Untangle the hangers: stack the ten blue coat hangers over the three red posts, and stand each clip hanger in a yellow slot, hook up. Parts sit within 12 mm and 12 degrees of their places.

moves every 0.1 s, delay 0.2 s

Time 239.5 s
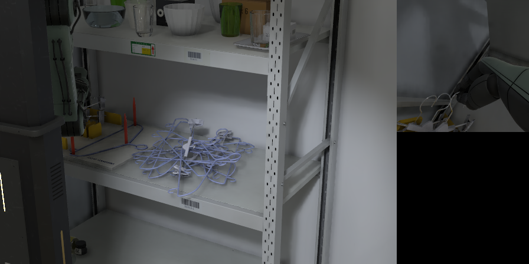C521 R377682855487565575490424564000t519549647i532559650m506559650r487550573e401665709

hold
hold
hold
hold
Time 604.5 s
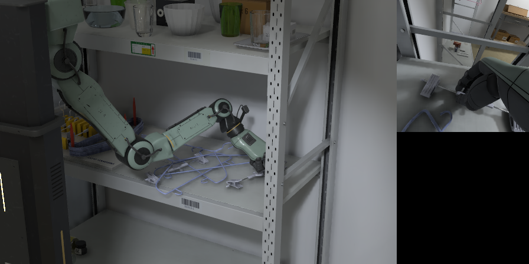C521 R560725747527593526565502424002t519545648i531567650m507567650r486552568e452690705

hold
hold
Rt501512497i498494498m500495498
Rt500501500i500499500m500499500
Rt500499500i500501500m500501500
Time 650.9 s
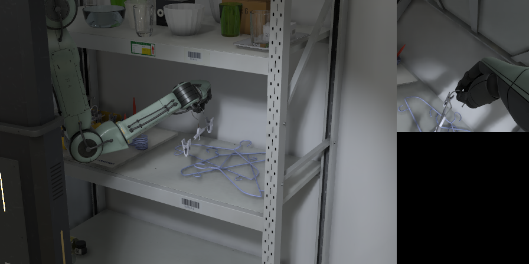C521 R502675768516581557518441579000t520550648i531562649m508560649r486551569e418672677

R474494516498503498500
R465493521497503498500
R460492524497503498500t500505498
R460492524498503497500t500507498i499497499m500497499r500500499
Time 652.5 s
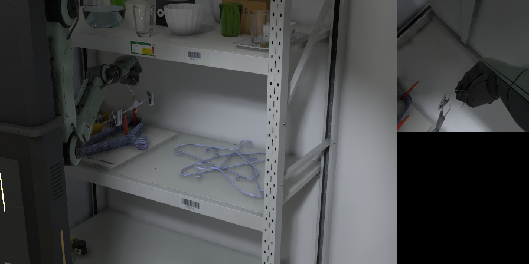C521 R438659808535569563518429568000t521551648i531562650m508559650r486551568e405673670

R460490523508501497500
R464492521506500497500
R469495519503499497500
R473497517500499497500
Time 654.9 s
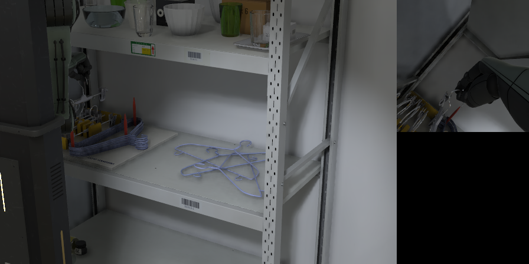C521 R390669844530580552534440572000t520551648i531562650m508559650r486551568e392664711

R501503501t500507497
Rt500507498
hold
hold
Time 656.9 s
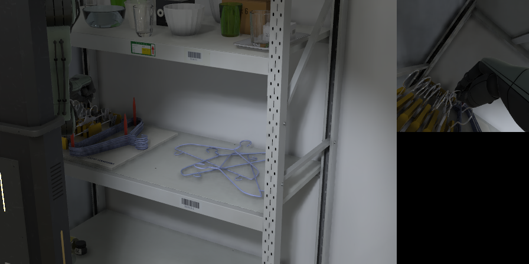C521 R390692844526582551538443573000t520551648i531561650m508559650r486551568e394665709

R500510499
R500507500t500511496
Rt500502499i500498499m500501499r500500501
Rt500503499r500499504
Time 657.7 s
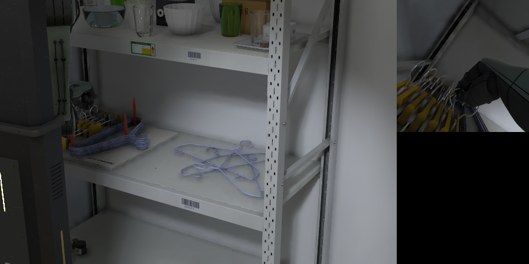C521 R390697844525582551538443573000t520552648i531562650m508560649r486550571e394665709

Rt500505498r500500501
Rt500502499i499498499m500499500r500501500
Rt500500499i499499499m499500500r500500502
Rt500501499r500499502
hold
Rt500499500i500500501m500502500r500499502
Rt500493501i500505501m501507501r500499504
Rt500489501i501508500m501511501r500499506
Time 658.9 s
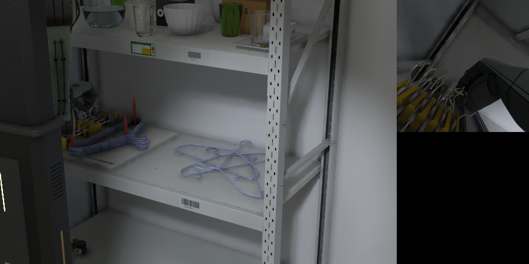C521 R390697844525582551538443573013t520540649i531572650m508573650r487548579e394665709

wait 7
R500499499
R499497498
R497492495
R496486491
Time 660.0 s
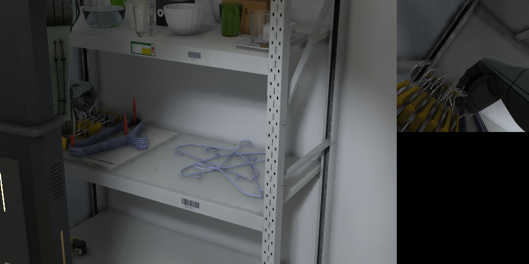C521 R390696844525582551538443573015t519539648i531573650m508573650r487548580e394665708

R496482490
R496481492
R498484496
R499490499
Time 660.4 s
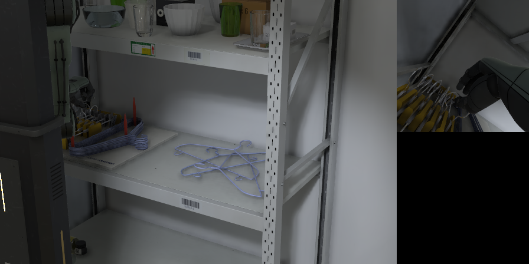C521 R388689840525582551538443573015t519539648i531573650m508573650r487548580e394666705

R500495500
R500498500
hold
hold
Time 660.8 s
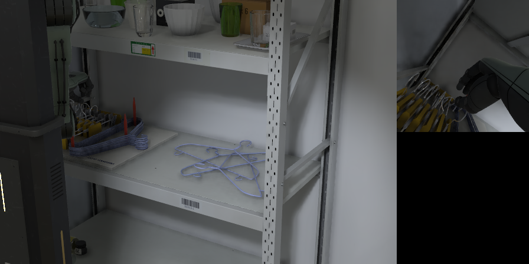C521 R388686840525582551538443573015t519539648i531573650m508573650r487548580e394666705

R505501498498499500500t500497500i500503500m500503500
R512502494495499500500t500493500i500507500m500507500
R527505486490498500500t500491500i500509500m500509500
R541508478485496501500t500490500i500510500m500510500
R547509474482495502500t500489500i500511500m500510500
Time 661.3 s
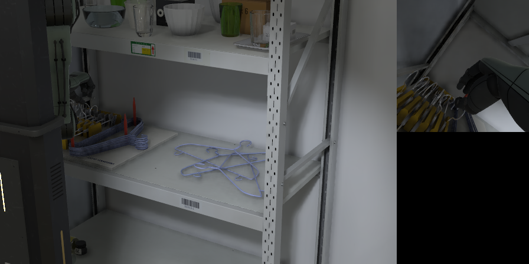C521 R392687838525585547537447577025t519534648i531578650m508578650r487548580e396667703

R549510473481495502500t500489500i500511500m500511500
R549510474481495501500t500489500i500511500m500511500
R548511474480495501500t500489500i500510500m500511500
R548511474480496501500t501489500i500511500m500510500
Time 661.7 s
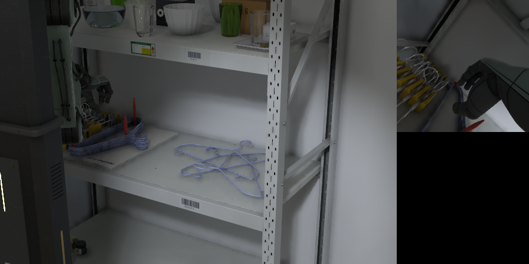C521 R413692825520595524531471590052t519521649i531592650m508592650r487548580e404669700

R549510474480496501500t501489500i500511500m500510500
R550510475480495502500t500489500i500511500m500511500
R549511475481495502500t500489500i500510500m500511500
R549512474482495501500t500490500i500509500m500510500
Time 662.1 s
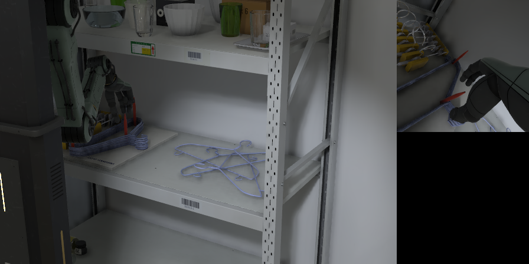C521 R434697812517599496524500597080t520507649i531607650m508606650r487548580e411667704

R549512472484493502500
R548510470490489505500
R547510468497485508500
R546510468501483510500
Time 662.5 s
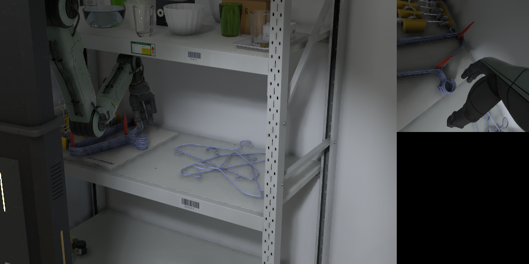C521 R456702799514595473513525596103t519495649i531617650m508617650r487548580e421665708

R545510468503483511500
R546509468504482511500
R546511467503482512500
R544510468503483511500
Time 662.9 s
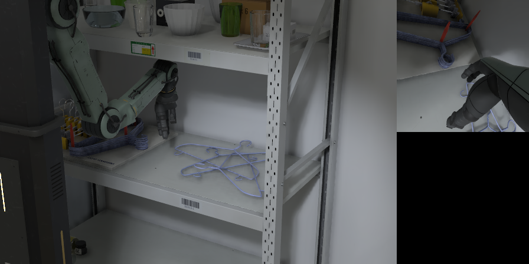C521 R476706784505597478483522596103t519495649i531617650m508617650r487548580e433664703

R541509471503484510500
R537508474503485509500
R531507478502488508500
R526506482501490506500
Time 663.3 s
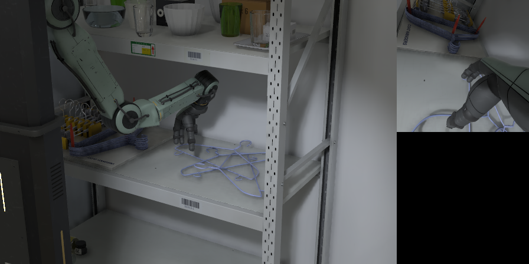C521 R494711771494598484455512589103t519495649i531617650m508617650r487548580e450656704

R525505483501490505500
R520504486501492505500
R514502490501495503500
R507501495500497501500
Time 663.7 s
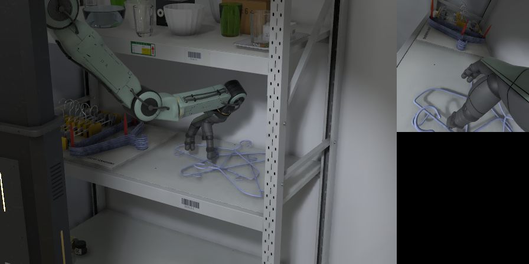C521 R506714763486598485440504580103t519495649i531617650m508617650r487548580e465646706

R501500499500499500500
hold
R500500500
hold
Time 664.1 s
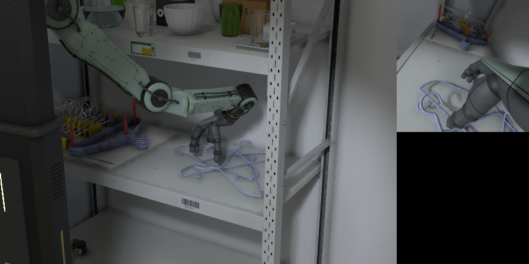C521 R508714761484598485437501578103t519495649i531617650m508617650r487548580e467644707

R500505499
R498511498
R497519497
R496525496499500501500
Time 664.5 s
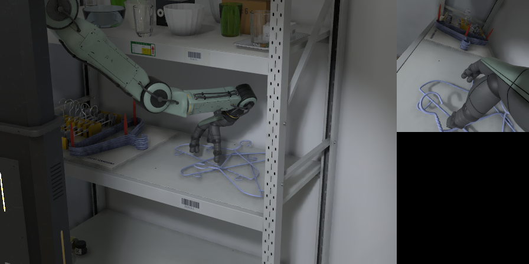C521 R508716760484598485438502578103t519495649i531617650m508617650r487548580e467644706

R497520497
R498512498
R499506499
hold
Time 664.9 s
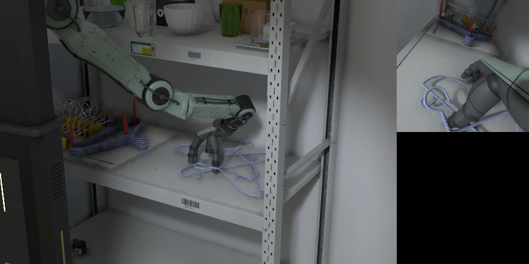C521 R507725759483597484438502578103t519495649i531617650m508617650r487548580e469642707

R499502500500500499500
hold
hold
Rt500501500i500498500m500498500
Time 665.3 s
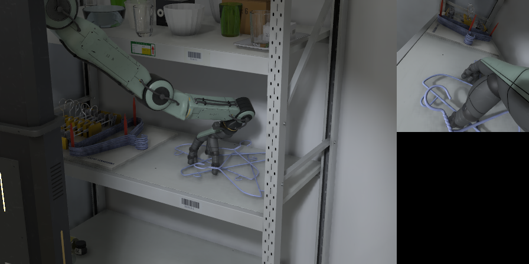C521 R507725759483598485438501578103t519495649i531617650m508617650r487548580e468643707

Rt500505500i500495500m500495500
Rt500505500i500494500m500494500
Rt500505500i500495500
Rt500505500i500494500m499494501
Rt500505500i500494500m499494501
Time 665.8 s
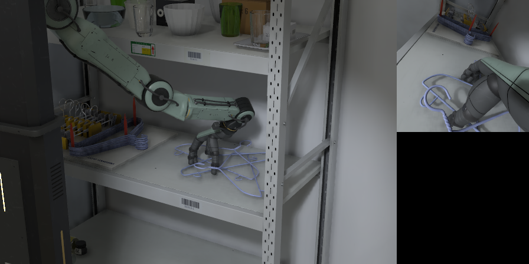C521 R507725759483598485438501578094t520500649i531612650m509614649r487548580e468643707

Rt500505500i500494500
Rt500499500i500499500m500495500
Rm500495500
Rm500495500
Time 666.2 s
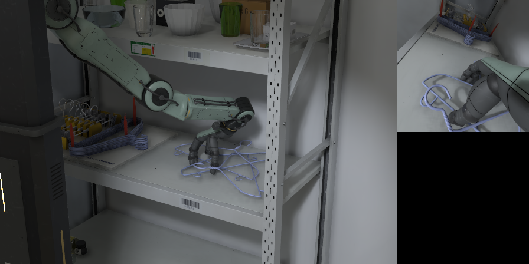C521 R507725759483598486437501578087t520503649i531607650m508611650r487548580e468643707

Rt500509500i499495500m499497500r500500499
Rt501519500i499491500m499493500r500500497
Rt501527499i499487500m499488499r500500496
Ri499486500r500500496
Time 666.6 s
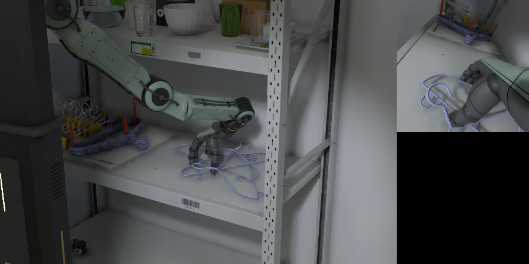C521 R507725759483598485437501578085t520504649i531606650m509610649r487548578e468643707

Rt501526499i499484500m499485499r500500497
Rr500500497
Rr500501497
hold
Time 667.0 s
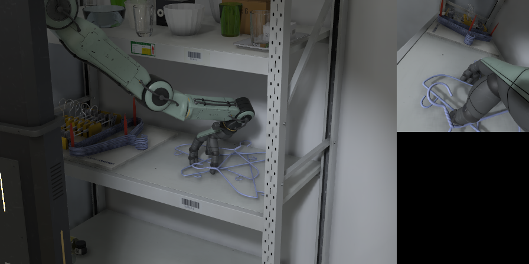C521 R506725759483598485437501578083t520505649i531605650m508609649r487548574e468643707

Rt501527499i499486500r500501497
hold
Rr500501497
hold
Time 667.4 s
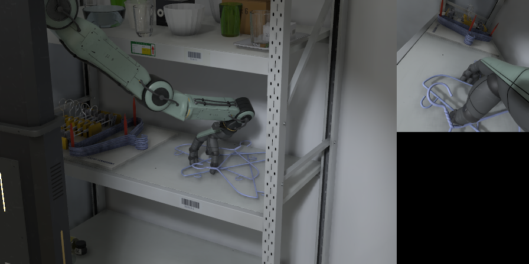C521 R506725759483598485437501578083t520505649i531605650m508609649r486550570e468643707

hold
R498500497500501501500r500502499
R494497494502503502500
R489494491503505503500
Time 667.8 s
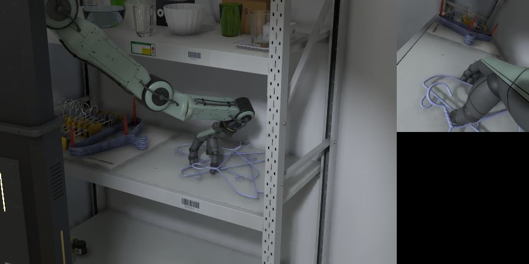C521 R506725759482597486438500578083t519505649i531605650m508609649r486551568e468643706

R486491488504506504500
R484490486505506505500
R483490486506507505500
R484491487506507505500
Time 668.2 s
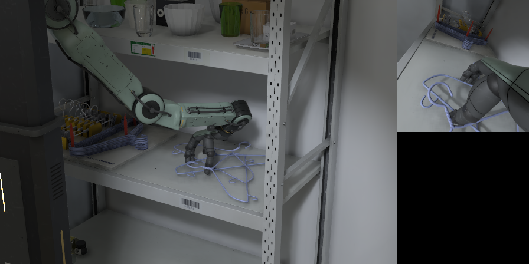C521 R500722754476597494445492583083t519505649i530605650m508609650r486552567e459653698

R484491488505507506500
R485488493503507506500
R487485499501507505500
R489483505500507504500
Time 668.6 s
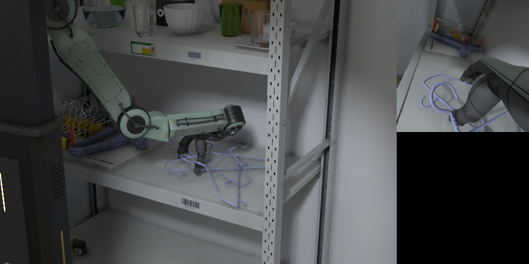C521 R493717750469595504455482588083t519505649i530605650m508609650r486552567e450660690

R489482508499507504500
R489482509498508504500
R490481509498508504500t501520496i500486498m500487498
R490482509498507504500t501515496i500485498m500487499
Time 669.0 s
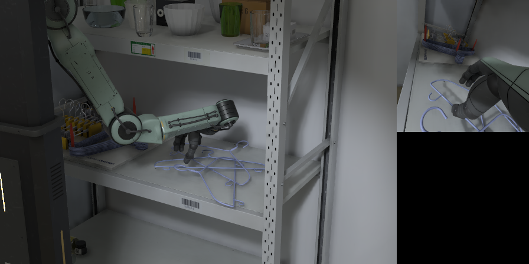C521 R488709753464593506467482593046t521529648i530592650m507596648r486552567e445663689

R492486508498506503500t499492502i501501501m501502502r500496512
R496493504t498490503i501503501m501503502
Rt499494502i501500501m500500501
Rt500503500
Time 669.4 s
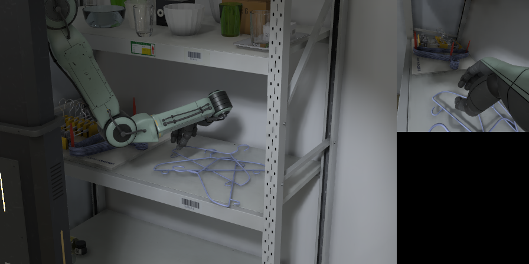C521 R485703756461592506476483596039t520530648i531586650m508591649r487548577e442665689

R500500500500500500500t500504500i500496500m500496500
Rt500503500i500495500m500496500
Rt500502500m500496500
Rt500502500i500495500m500496500
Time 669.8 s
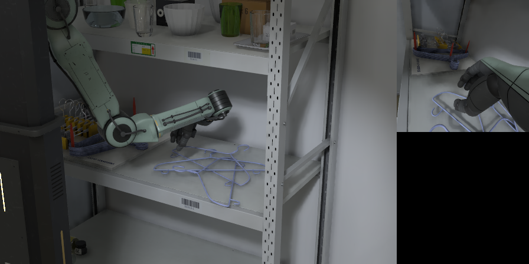C521 R485703756461592506476483596031t520533648i531581650m508586649r486548579e442665689

Rt500502500i500495500m500496500
Rt500503500i500495500m500496500
Ri500495500m500496500
Rt499503500i500495500m500496500
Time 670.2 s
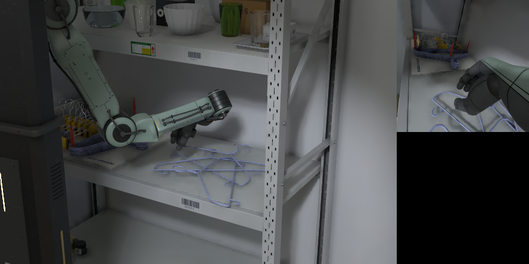C521 R485703756461592506476483596022t520536648i531574650m508581649r486548579e442665688

Rt499503500i500495500m500496500
Rt500503500i500495500m500496500
Rt500503500i500495500m500496500
Rt500503500i500495500m500496500
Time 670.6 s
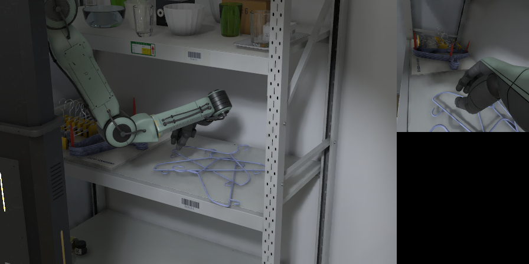C521 R485703756461592506475483595013t519539648i531568650m508575649r486548579e442665688

Rt500503501i500495500m500496501
Rt500504500m500496500
Rt500505500m500495500
Rt500498500i500512501m500501500
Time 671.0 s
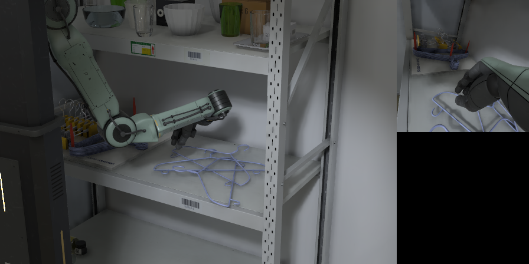C521 R485703756461592506475483595004t520543649i531562650m508570650r486548579e442665688

Rt500493500i500513500m500506500
Rt500489500i500514501m500510500
Rt500488500i500511499m500511500
Rt500488500i500511499m500511500
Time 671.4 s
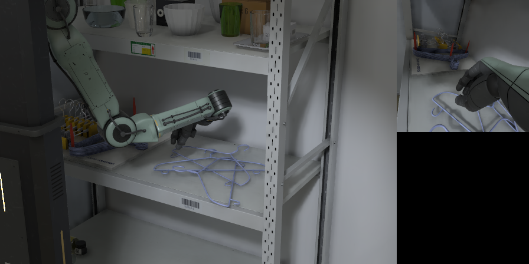C521 R485703756461592506475483595017t520538649i531575651m508575650r486548579e442665688

Rt500489500i500511499m500511500
Rt500489500i500511500m500511500
Rt500489500i500511500m500510500
Rt500489500i500510500m500510500
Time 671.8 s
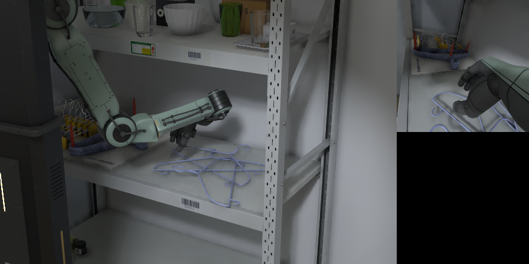C521 R485703756461592506475483595046t519524649i531589650m508589650r486548579e442665688

Rt500489500i500510500m500510500
Rt500489500i500511500m500511500
Rt500489500i500511500m500511500
Rt500489500i500511500m500511500
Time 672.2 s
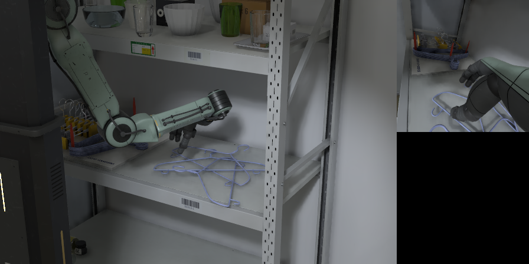C521 R485703756461592506475483595074t519510649i531603650m508603650r486548579e442665688

Rt500489500i500510500m500510500
Rt500490500i500509500m500510500
Rm500506500
hold
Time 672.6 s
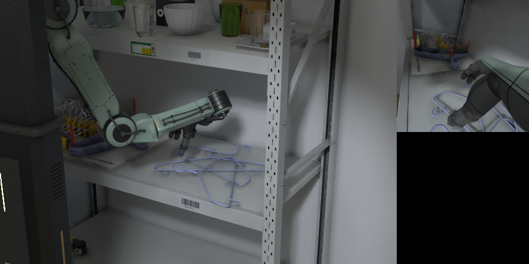C521 R485703756461592506475483595102t519495649i531617650m508617650r486548579e442665688

hold
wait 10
R501501501499500499500
R503505504498501497500
R508513509496502494500
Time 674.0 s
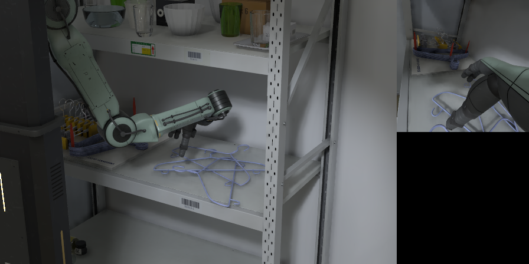C521 R485703756462592506475484596107t519493649i531619650m508619650r486548579e442665689

R514525517493503489500
R515527519492503487500
R511519514494502490500
R506509507498501494500
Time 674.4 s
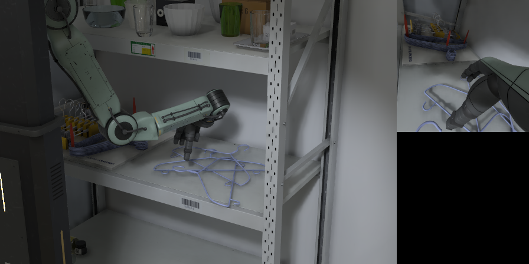C521 R490712762475597498478496597107t519493649i531619650m508619650r486548579e442664692

R502503502
hold
hold
R499505500
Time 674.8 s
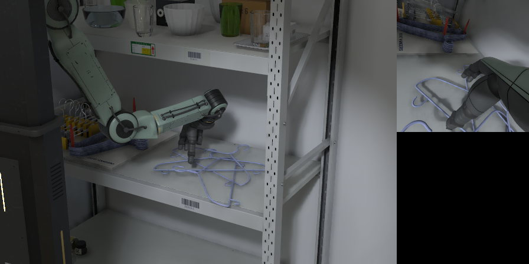C521 R492715764479598496478499598107t519493649i531619650m508619650r486548579e442664693

R497512500
R495520499
R495523499500501500500
R496518499
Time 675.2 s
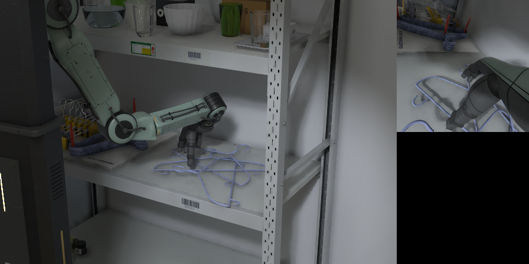C521 R491720764479598496478499598107t519493649i531619650m508619650r486548579e441664693

R497511500
R499505500
hold
hold
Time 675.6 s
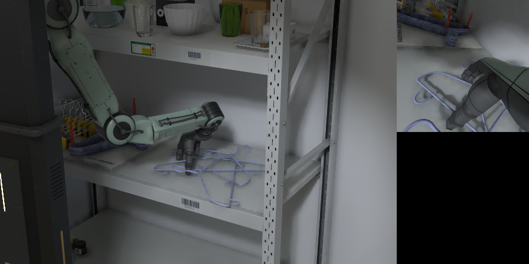C521 R490725764479598497479499598107t519493649i531619650m508619650r486548579e440664692

R499501500499500500500t500501500i499498500m500498500
Rt500504500i499495500m500495500
Ri500495500m500495500
Rt500503500i500496500m500494501
R500501499t500503500i500496500m500494501
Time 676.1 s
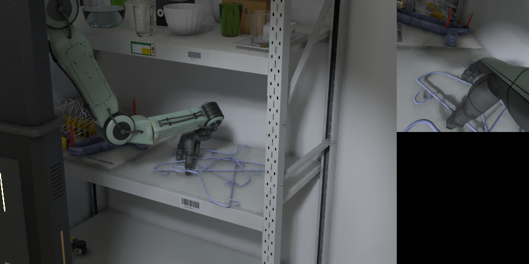C521 R490726764480598497479499598099t519497649i531614650m509616649r486548579e440665692

Rt500503500i500496500
Rt500503500i500495500m499495500
Rt500503500i500495500m499495500
Rt500498500i500501500
Ri500501500m500495500
Rt500504500i500497500m500498500
Rt500515501i500492500m500494500r500501498
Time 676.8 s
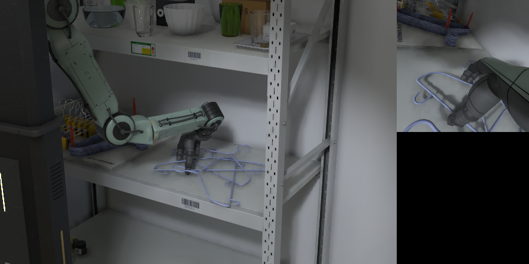C521 R490725764480598497479499598094t519498649i531610650m508612650r486548579e440665692

Rt501524501i499488501m499489500r500500496
Rt501525500i499487500m499487499
Ri499486500m499486499r500500497
Rr500500497
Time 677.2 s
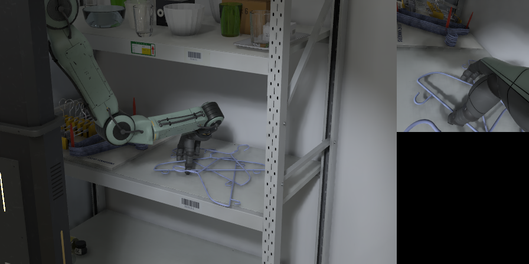C521 R490725763479598497479499598088t520502649i531608650m508611650r486548576e440665692

Rr500500497
Rr500501497
Rt500524500r500501497
hold
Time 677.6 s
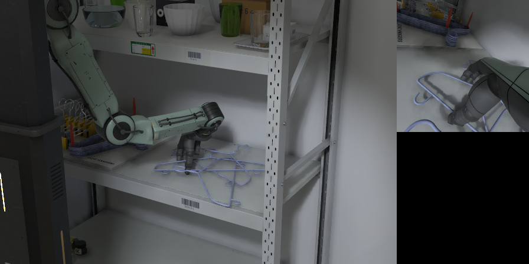C521 R490725763479598497479499598088t520501649i531607650m508611649r486549572e440665692

Rr500501497
hold
hold
R499500496499498500500r500502499
